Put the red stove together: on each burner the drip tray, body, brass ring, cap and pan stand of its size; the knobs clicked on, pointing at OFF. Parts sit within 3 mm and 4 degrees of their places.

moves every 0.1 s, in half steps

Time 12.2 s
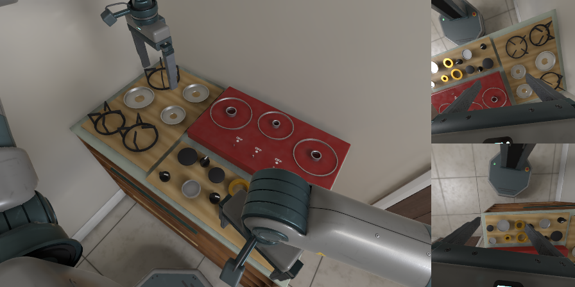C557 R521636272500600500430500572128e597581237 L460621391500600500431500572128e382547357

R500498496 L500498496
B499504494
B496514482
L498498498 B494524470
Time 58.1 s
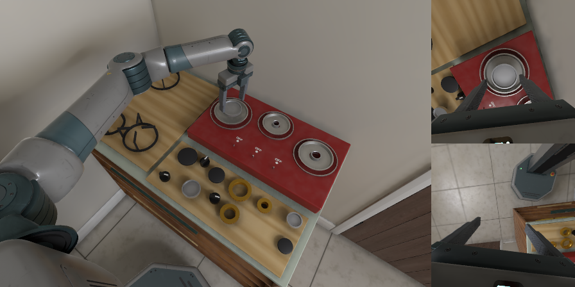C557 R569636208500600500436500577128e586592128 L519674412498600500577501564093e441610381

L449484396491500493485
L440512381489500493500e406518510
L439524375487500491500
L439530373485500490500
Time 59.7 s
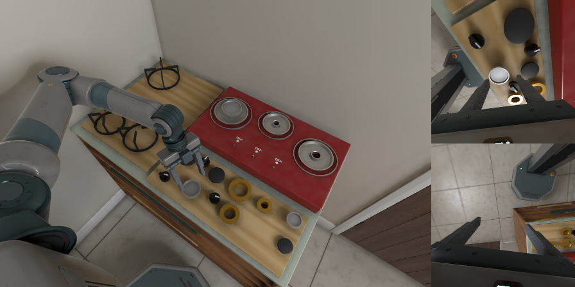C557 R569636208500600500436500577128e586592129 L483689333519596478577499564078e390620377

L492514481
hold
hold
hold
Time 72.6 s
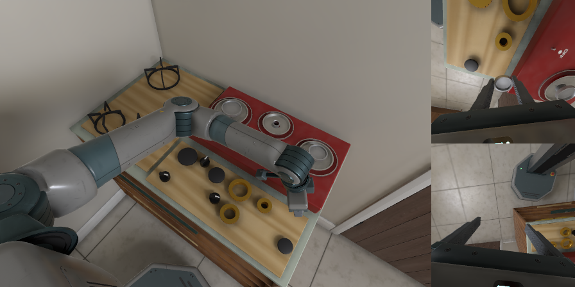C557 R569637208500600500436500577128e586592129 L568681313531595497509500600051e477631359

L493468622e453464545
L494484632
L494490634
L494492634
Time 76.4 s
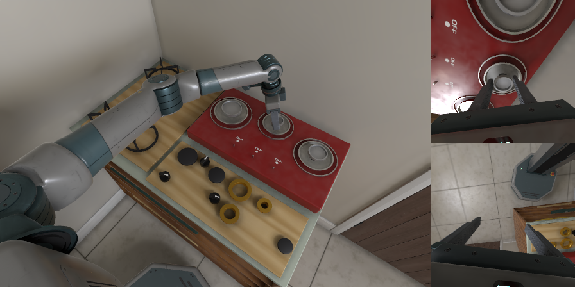C557 R569636208500600500436500577128e586592128 L565685398530595497509500600061e464621371

L498496500
L496482500
L496464500
L496438498
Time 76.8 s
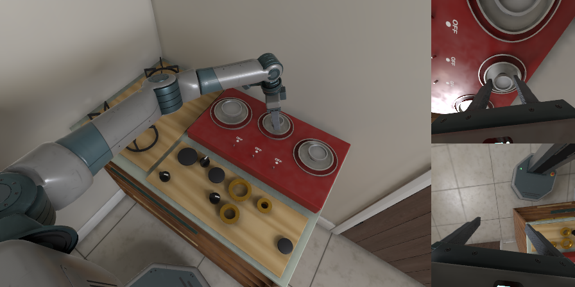C557 R569636208500600500436500577128e586592128 L565683398530595497509500600061e464620371

L493420491
L478428465500498504500e482466516
L459450435499496508533
L443484409501496512500
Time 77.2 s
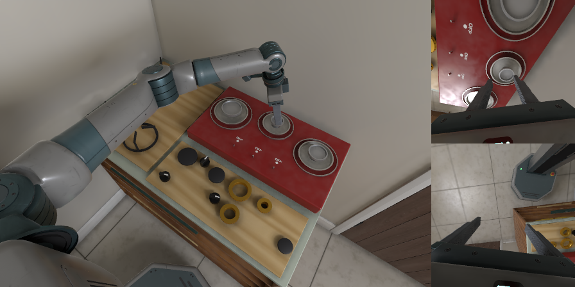C557 R569637208500600500436500577128e586592128 L562672393528596498508500600072e460615374

L435506396500494514500
L431522392500494514500
L432528388498494516500
L432528388498494516500e477518504
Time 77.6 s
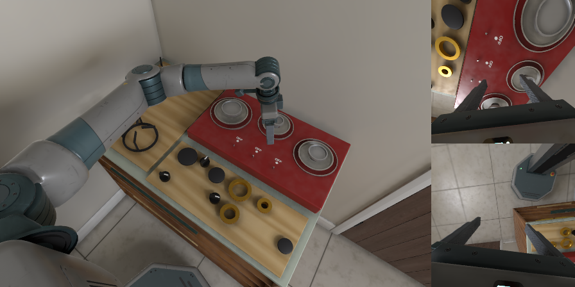C557 R569636208500600500436500577128e586592128 L551674375521598500504499600094e452618376

L432526388498494516500e482516502
L430526388498494516500e486516500
L430526386499496514500
L430526386499496514500
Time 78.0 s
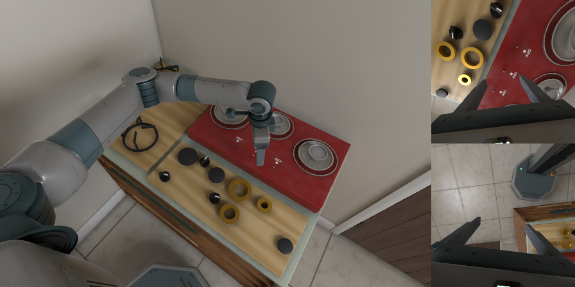C557 R569636208500600500436500577128e586592129 L540678356513599500501499600094e449620377

L432528388498494516500
L435536392498494516500
L440546401498494516500
L455554429499496512500
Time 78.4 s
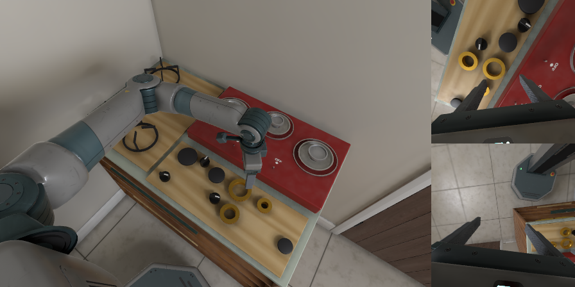C557 R569636208500600500436500577128e586592129 L530683340505600501498499600094e451625375

L470554457499498508500
L486540482
L493526491498500502500
L496512498
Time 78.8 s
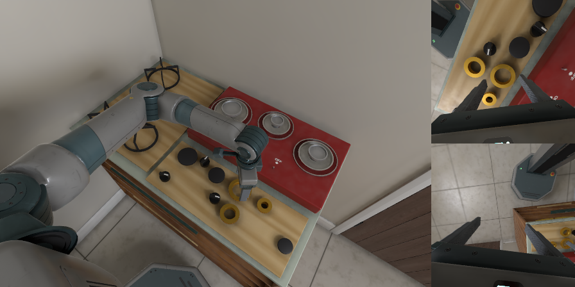C557 R569636208500600500436500577128e586592129 L526692332500600500496500600094e451630373

hold
hold
hold
L498508500
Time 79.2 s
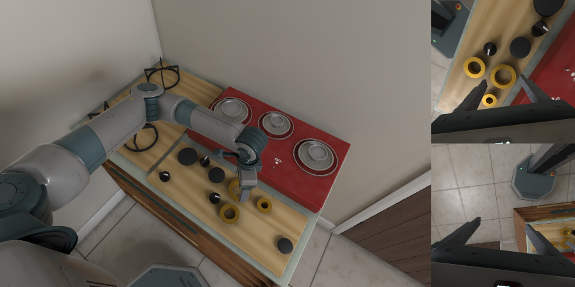C557 R569637208500600500436500577128e586592129 L526693332500600500496500600094e451631373

L498520500
L498538500
L498546500
L496544500
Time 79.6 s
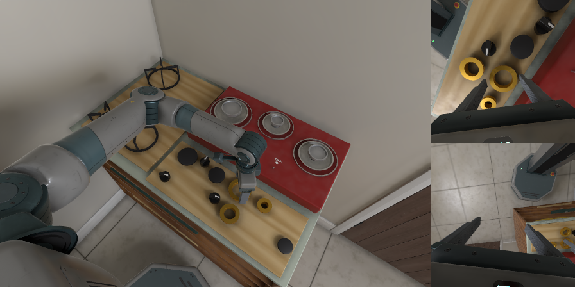C557 R569637208500600500436500577128e586592129 L526699332500600500496500600094e450634372

L496534500
L498520500
hold
hold
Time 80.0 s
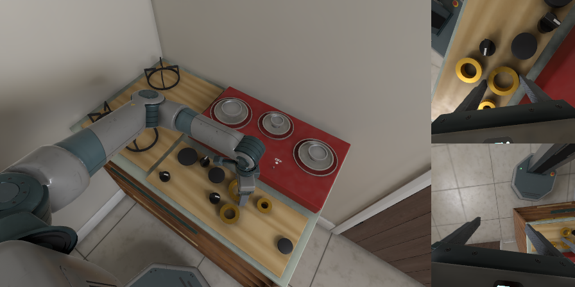C557 R569636208500600500436500577128e586592129 L526703332500600500496500600094e450636371

hold
L496498500500500500476
hold
hold
L498498502
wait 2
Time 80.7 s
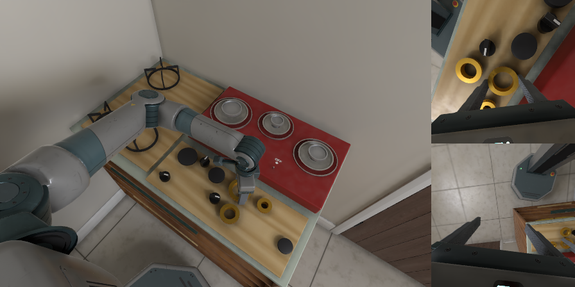C557 R569636208500600500436500577128e586592129 L526703332500600500496500600083e450636371

hold
L498482500e506484505
L498462502
L499424510
L498398522
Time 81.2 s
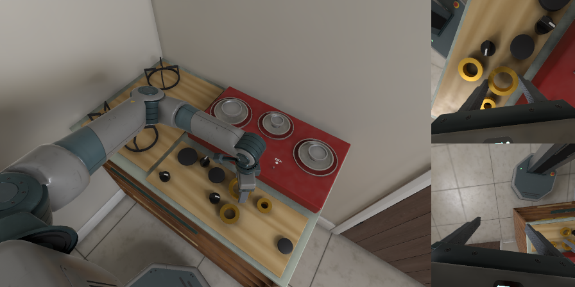C557 R569637208500600500436500577128e586592129 L526698332500600500496500600083e450632372

L495392550
L492406578
L491434606
L491456624
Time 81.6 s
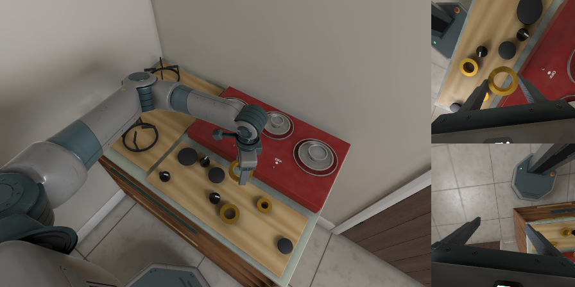C557 R569637208500600500436500577128e586592129 L525683341500600500496500600083e446623377

L490470632
L489474636
L490474634
L487476635
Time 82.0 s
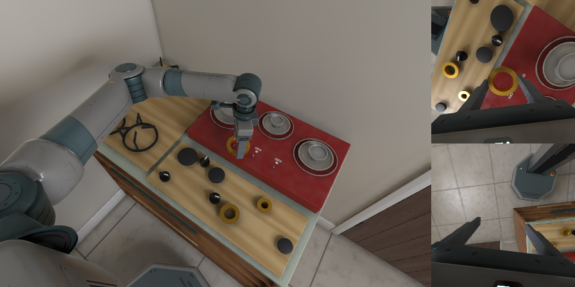C557 R569636208500600500436500577128e586592128 L524678364500600499496501600083e439618380

L490474634
L489474636e493468507
L490476634
L490476634
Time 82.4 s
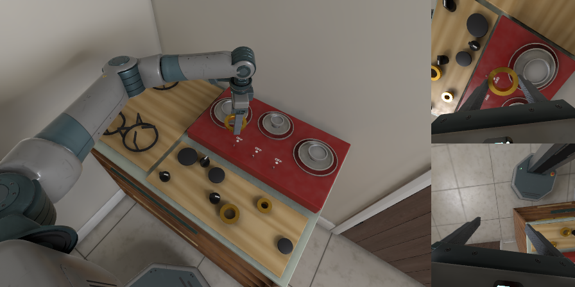C557 R569636208500600500436500577128e586592128 L522674387500600499496501600083e437613381

L490482630
L491492620
L493508588
L494520554
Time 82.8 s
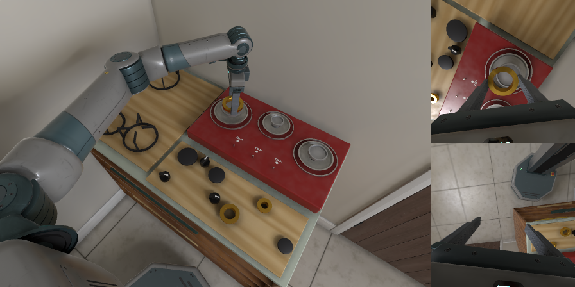C557 R569636208500600500436500577128e586592129 L520673411500600499496501600083e440610381

L497520524
L499516508
hold
hold
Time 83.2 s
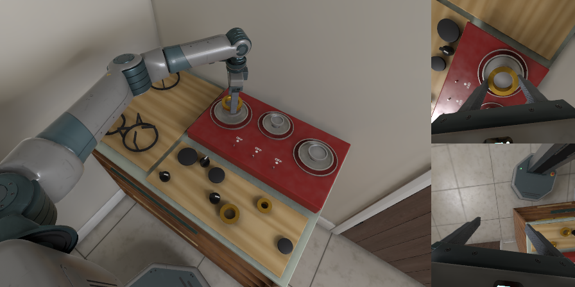C557 R569636208500600500436500577128e586592128 L520676415500600500496500600083e441612380

hold
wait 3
L498496496
hold
hold
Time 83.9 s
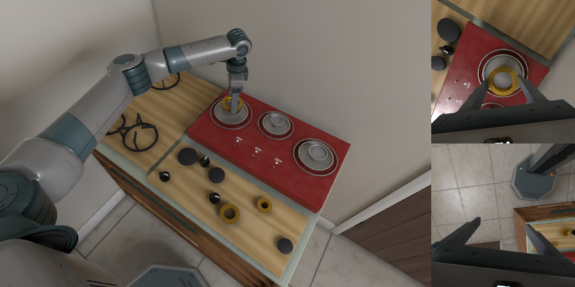C557 R569636208500600500436500577128e586592128 L520676414500600500496500600083e441612380

hold
L498504498500500502500
L498514498
L498520498
L498520498
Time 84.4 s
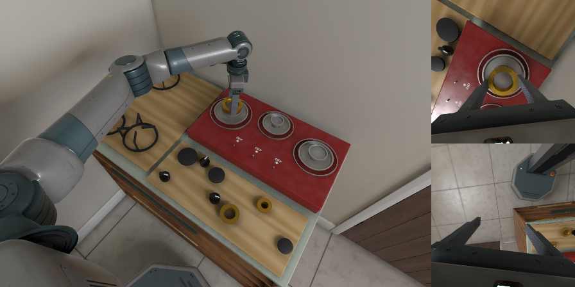C557 R569636208500600500436500577128e586592129 L520679414499600500496500600083e442613380

L496514498
L496508498
hold
hold
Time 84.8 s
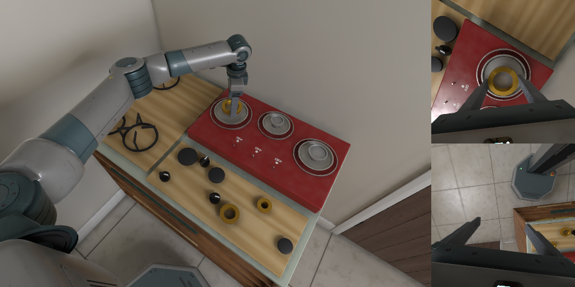C557 R569636208500600500436500577128e586592129 L520681414499600500496500600083e442614380

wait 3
L498498500
hold
hold
L496500500
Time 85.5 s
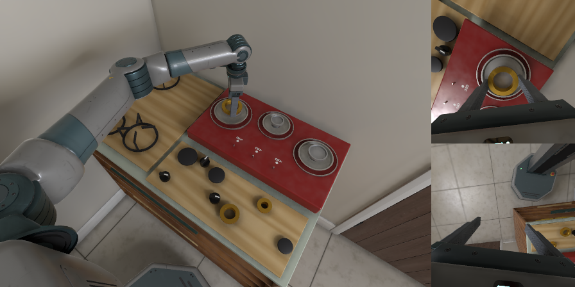C557 R569636208500600500436500577128e586592129 L520681414499600500496500600083e442614380

L496500502
hold
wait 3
L498496500
hold
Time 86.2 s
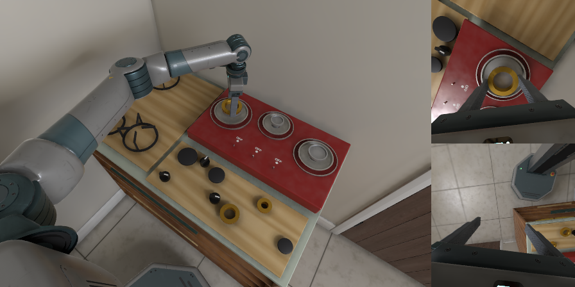C557 R569636208500600500436500577128e586592129 L520681414499600500496500600083e442614380

hold
hold
L498498498500500500510
L498498498500500500509
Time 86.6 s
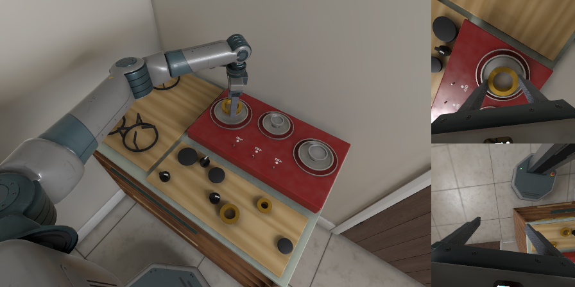C557 R569636208500600500436500577128e586592129 L520681415499600500496500600093e442614380

hold
hold
L498494500
L498480498
L497458490500500498500
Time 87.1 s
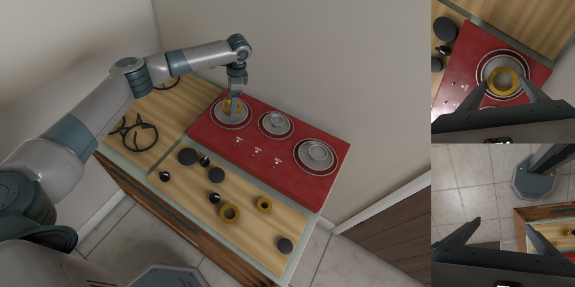C557 R569636208500600500436500577128e586592129 L520680414499600500496500600092e442614380

L495434467500502496500
L495432437501502492500
L494458403499504490500
L491494382499504490486
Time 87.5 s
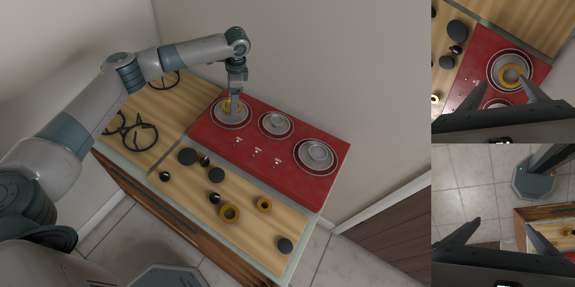C557 R569636208500600500436500577128e586592129 L520670406503600501497500600092e436611382

L492518370499504490500
L492528366499504488500e458524501
L490530364497506488500e466528498
L490532364497506488500e472528497
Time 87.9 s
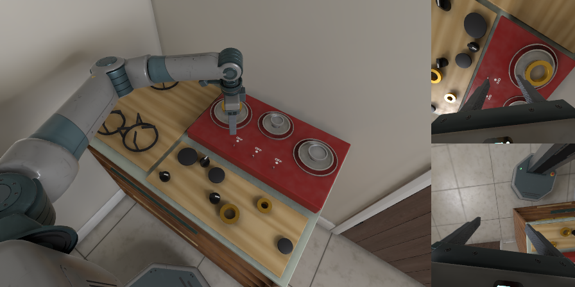C557 R569636208500600500436500577128e586592129 L519674383510600501500499600078e427616382

L490530364497506490500
L490532364497504490500
L492530364497504488500
L492530364497504488500
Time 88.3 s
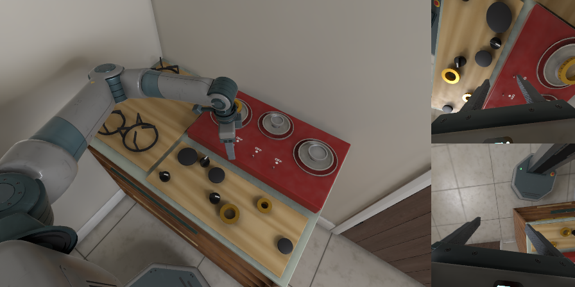C557 R569636208500600500436500577128e586592129 L518679360516599501503499600078e424621381

L490530364497506488500
L490528364497506490500
L490530364497506490500
L492530366497506490500
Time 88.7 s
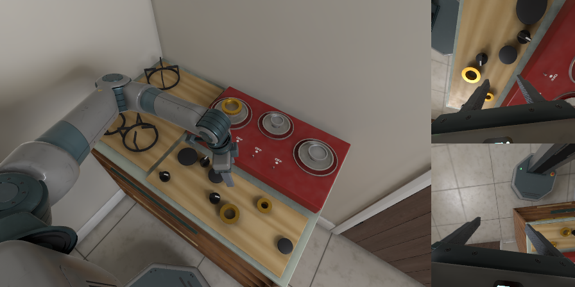C557 R569636208500600500436500577128e586592129 L517685337523597499506499600078e427629379

L492528368497506488500
L491526376497504490500
L491528398499504492500
L494526427499502494500e530536479
